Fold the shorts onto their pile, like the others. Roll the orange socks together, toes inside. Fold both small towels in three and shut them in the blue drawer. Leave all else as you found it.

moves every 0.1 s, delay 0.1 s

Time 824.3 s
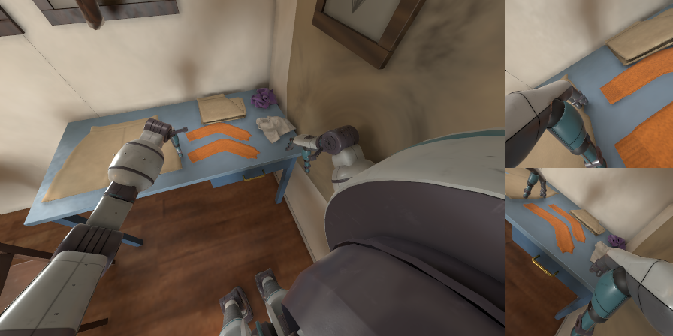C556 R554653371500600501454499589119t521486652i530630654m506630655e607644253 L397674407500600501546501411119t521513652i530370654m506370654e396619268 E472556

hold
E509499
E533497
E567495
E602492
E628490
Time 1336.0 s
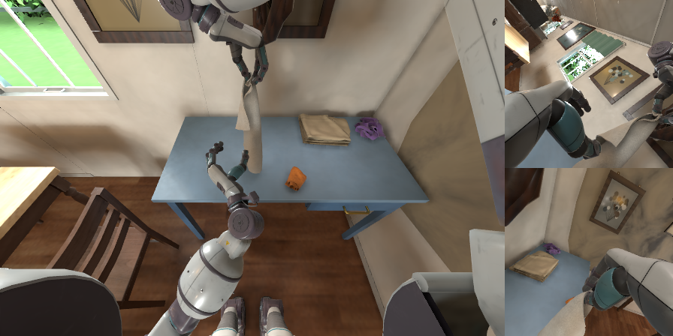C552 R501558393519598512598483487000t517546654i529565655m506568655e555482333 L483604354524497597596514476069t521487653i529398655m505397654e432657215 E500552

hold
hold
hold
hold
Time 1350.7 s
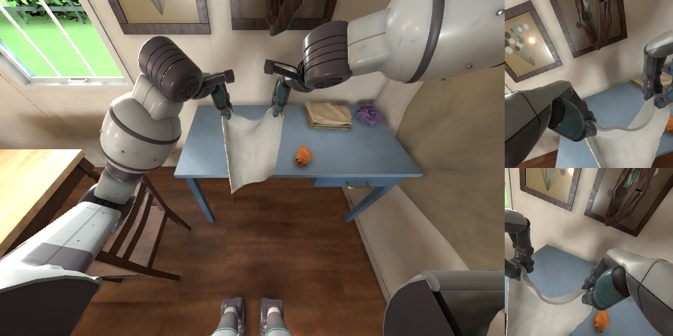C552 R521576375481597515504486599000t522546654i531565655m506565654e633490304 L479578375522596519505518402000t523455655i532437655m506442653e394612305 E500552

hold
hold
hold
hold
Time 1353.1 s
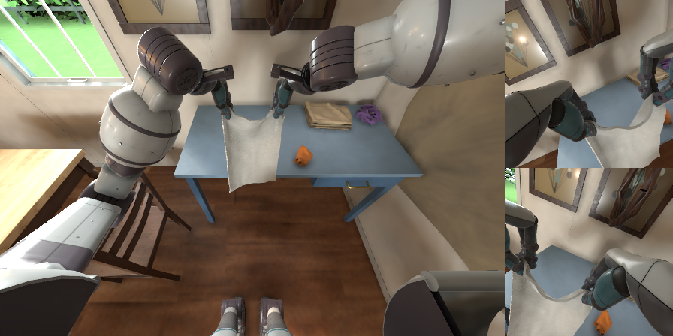C552 R521577375479597514499486599000t522546654i531566655m506565654e636492302 L480578375520597515501515401000t523455655i532437655m506442653e395611307 E500552

hold
hold
hold
hold
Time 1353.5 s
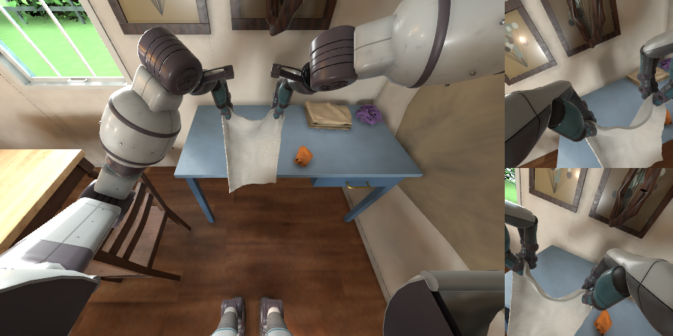C552 R521577375479597514499486599000t522546654i531566655m506565654e636492302 L480578375520597515501515401000t523455655i532437655m506442653e395611307 E500552

hold
hold
hold
hold
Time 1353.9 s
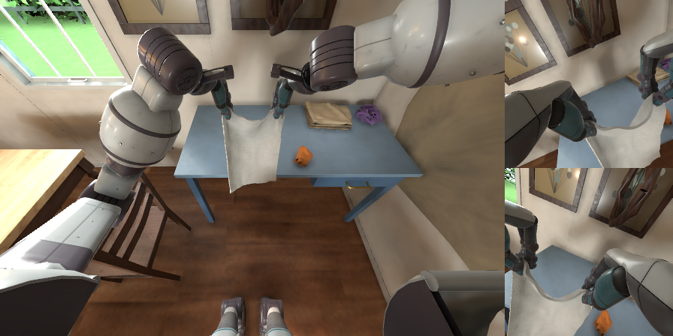C552 R521577375479597514499486599000t522546654i531566655m506565654e636492302 L480578375520597515501515401000t523455655i532437655m506442653e395611307 E500552

hold
hold
hold
hold
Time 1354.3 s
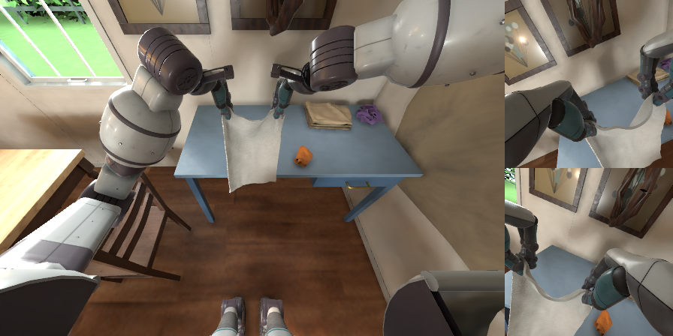C552 R521577375479597514499486599000t522546654i531566655m506565654e636492302 L480578375520597515501515401000t523455655i532437655m506442653e395611307 E500552

hold
hold
hold
Re505514502
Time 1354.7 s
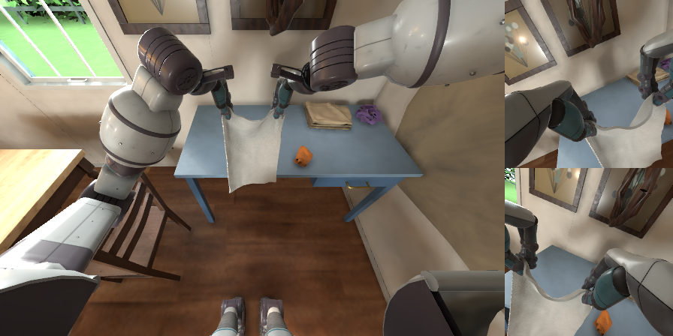C552 R521577375479597514499486599000t522546654i531566655m506565654e636492302 L480578375520597515501515401000t523455655i532437655m506442653e395611307 E500552

Re510527504
Re513534504
Re511533504
Re510532503
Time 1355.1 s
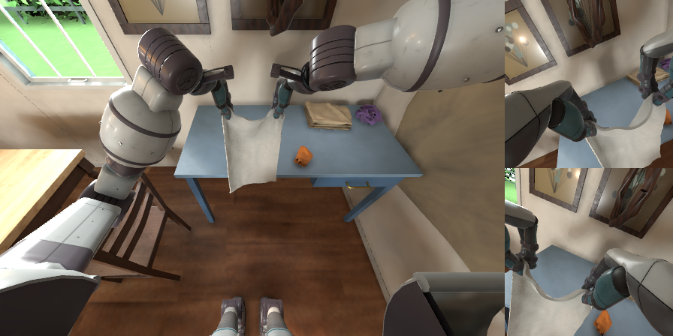C552 R521577375479597514500486599000t522546654i531566655m506565654e639500304 L480578375520597515501515401000t523455655i532437655m506442653e395611307 E500552

Re508532504
Re506533504
Re506531503
R500500500e504531503
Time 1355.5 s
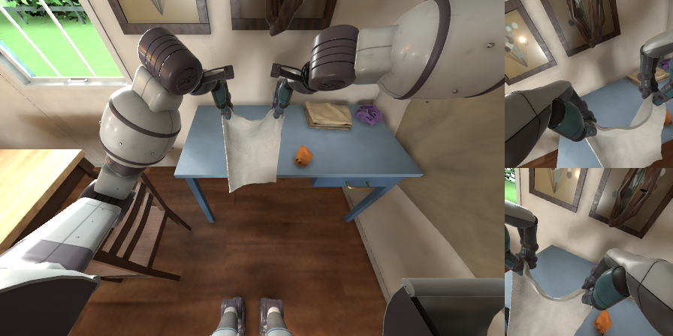C552 R521577375479597514500486599000t522546654i531566655m506565654e642513305 L480578375520597515501515401000t523455655i532437655m506442653e395611307 E500552

Re503530503
Re503530503
Re502529502
Re501530503
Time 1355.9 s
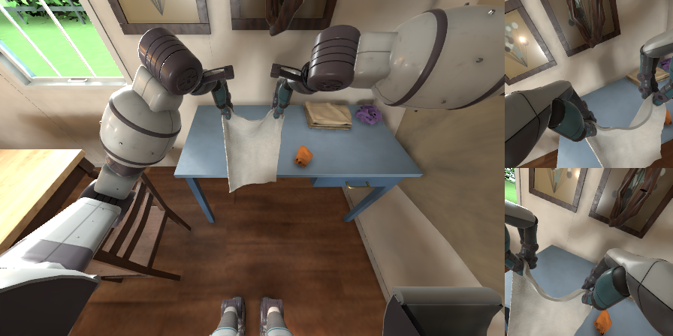C552 R521577375479597514500485599000t522546654i531566655m506565654e644525306 L480578375520597515501515401000t523455655i532437655m506442653e395611307 E500552

Re500530502
Re499530502
R500500500e498530502
Re497530502
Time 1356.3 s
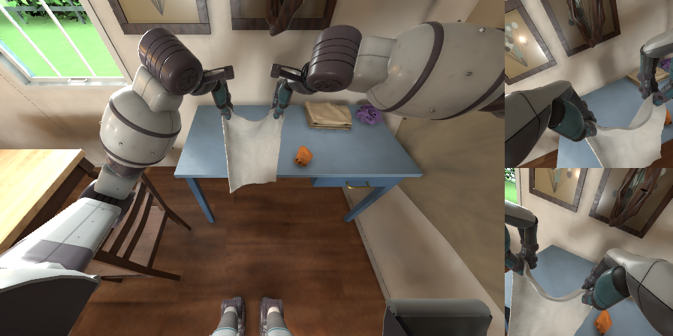C552 R521577375479597514500486599000t522546654i531566655m506565654e644537307 L480578375520597515501515401000t523455655i532437655m506442653e395611307 E500552

Re496531503
Re495530502 L500499501
R499501500e494531502
Re493531502
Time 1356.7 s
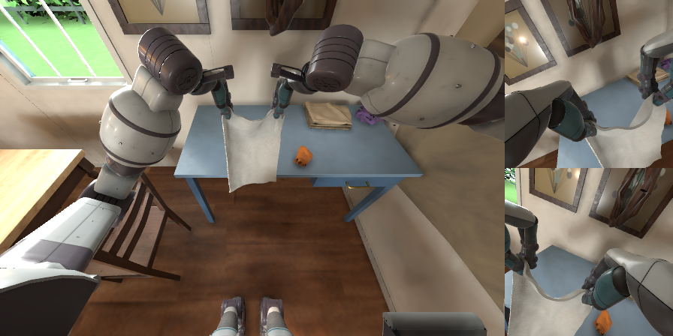C552 R521577375479597514500486599000t522546654i531566655m506565654e643549308 L480578375520597515501515401000t523455655i532437655m506442653e395611307 E500552

Re492531502
Re491532502
Re490532502
Re488532501
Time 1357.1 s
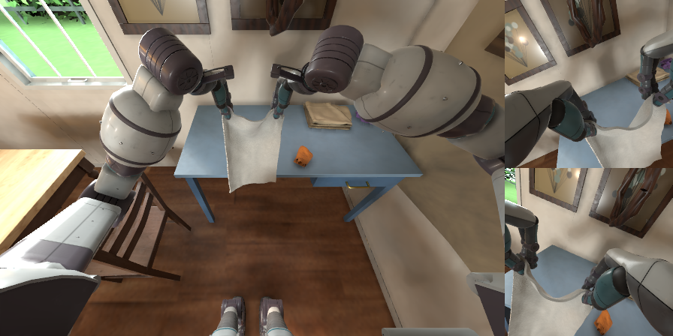C552 R521577375479597514500486599000t522546654i531566655m506565654e640562309 L480578375520597515501515401000t523455655i532437655m506442653e395611307 E500552

Re487533501
Re485533501
Re484534501
Re482533501
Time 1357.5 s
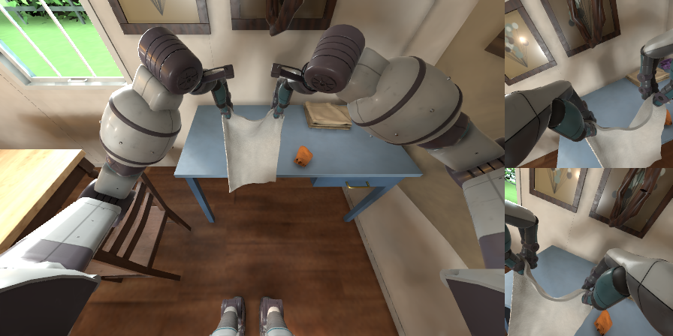C552 R521577375479597514500485599000t522546654i531566655m506565654e635575309 L480578375520597515501515401000t523455655i532437655m506442653e395611307 E500552

R499500500e480533501
Re479533500
Re483525500
hold
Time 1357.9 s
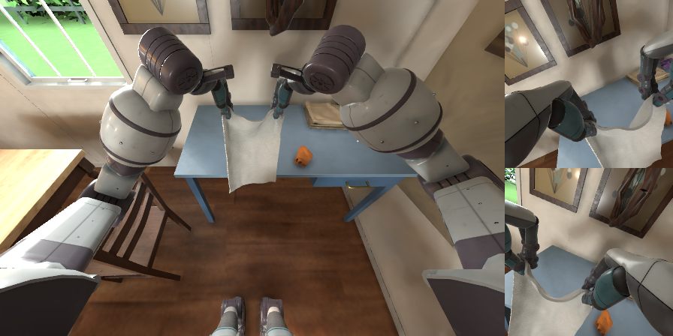C552 R521577375479597514500485599000t522546654i531566655m506565654e627588309 L480578375520597515501515401000t523455655i532437655m506442653e395611307 E500552

hold
hold
hold
hold
R504514500 L500513499
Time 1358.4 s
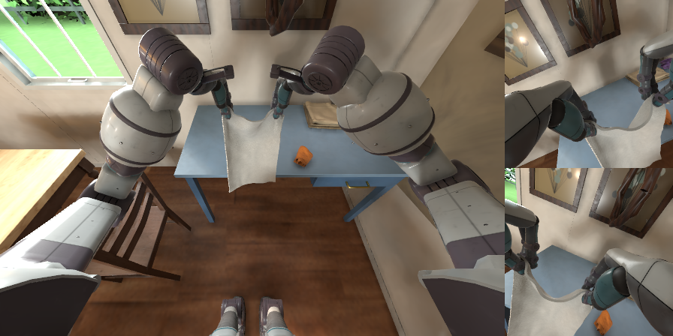C552 R521577375479597514500485599000t522546654i531566655m506565654e625591309 L480578375520597515501515401000t523455655i532437655m506442653e395611307 E500552

R507528501500499499500 L500526499
R509537502 L501535500
R509533503501500500500 L502532502501501499500
R508532504502500501500 L501532505
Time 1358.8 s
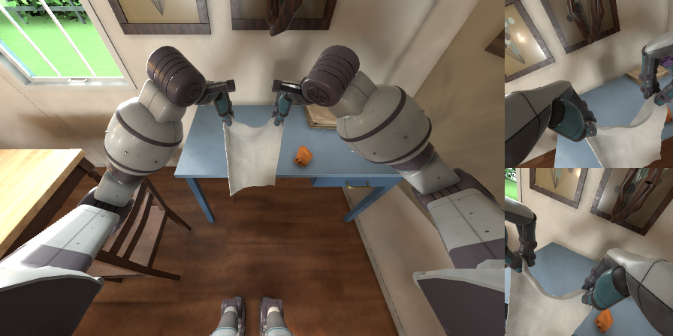C552 R523586376480597514499486599000t522546654i531566655m506565654e628595304 L480586375520597514501515401000t523455655i532437655m506442653e393615302 E500552

R507533505 L501534505501500500500
R506532506502500500500 L501532506
R505531508 L502532507502500500500
R504533511502500500500 L501532512
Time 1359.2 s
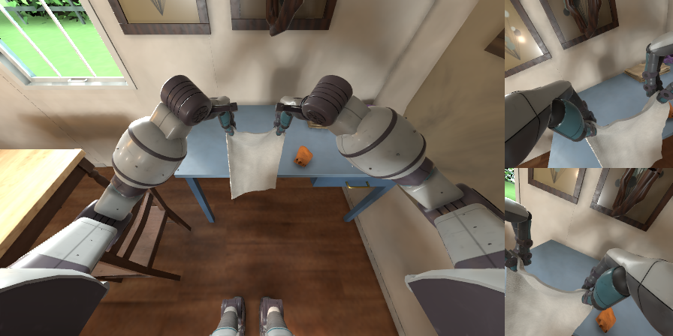C552 R526598378479597515499484599000t522546654i531566655m506565654e632600296 L480598377521597515500516401000t523455655i532437655m506442653e391621294 E500552

R504532516e503508489 L501532516502500500500e497509486
R504532522502500500500 L502531523502500500500e500507491
R504531529502500500500 L502532528502500500500e503507494
R503532533 L502532533502500499500e507506498
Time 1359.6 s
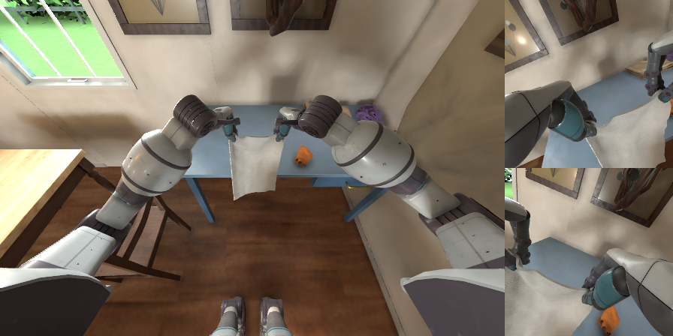C552 R528612384480596518499482598000t522546654i531566655m506565654e633604291 L481612384520596518500518402000t523455655i532437655m506442653e391625289 E500552

R503530537502500500500 L502530536
R502528538 L502528538502500500500
R501526537 L501526537502500500500
R501524536 L500524536
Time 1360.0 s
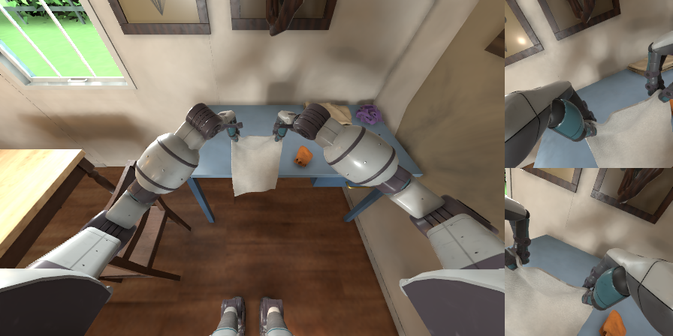C552 R529624398480596519499480598000t522546654i531566655m506565654e628607292 L482624397521596519500519402000t523455655i532437655m506442653e394626289 E500552

R500523536 L500523536
R500522537e484503512 L500522537
R499521538e484502514 L500522538
R500519538e482501515 L500519539
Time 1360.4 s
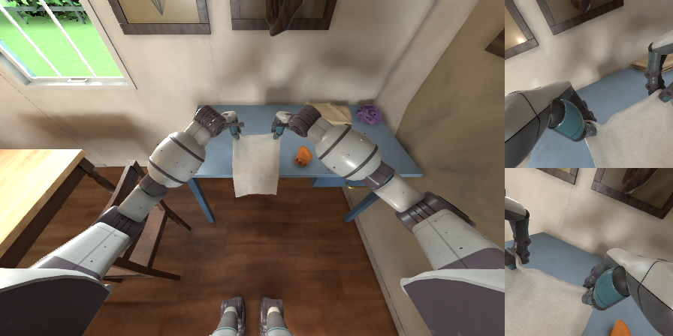C552 R529634413480596519499480598000t522546654i531566655m506565654e622610297 L482634412521596519500520402000t523455655i532437655m506442653e400627293 E500552

R499519538e481502516 L500518538
R499514538e480500517 L500514538
R500512538e480498518 L499512538
R499510537e480496518 L500511537
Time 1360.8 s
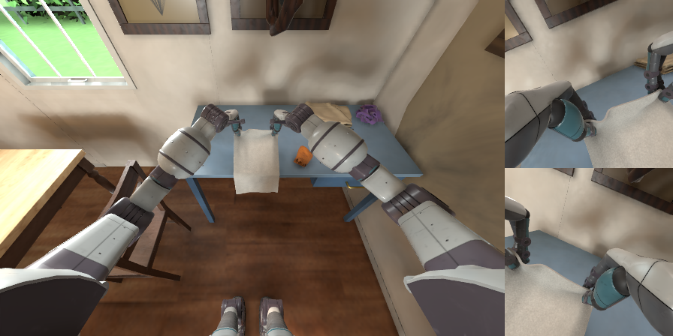C552 R529641428480596519499480598000t522546654i531566655m506565654e614610304 L482641427521596519500520402000t523455655i532437655m506442653e406625300 E500552

R500508537e479495518 L500508537
R499507537e478494519 L500507536
R499506537e478493519 L500506536
R499506536e478492519 L500506535
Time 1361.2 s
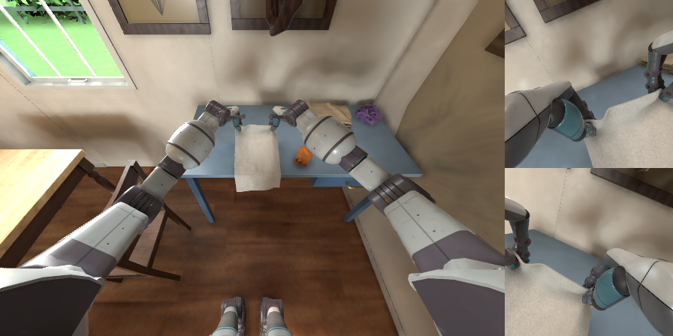C552 R529645443480596519499480598000t522546654i531566655m506565654e606608311 L482645442521596519500520402000t523455655i532437655m506442653e412620308 E500552

R499505534e477491519 L500505535
R499502533e477489518 L500503534
R500501531e477488518 L500501532
R500501529e478488517 L501500529
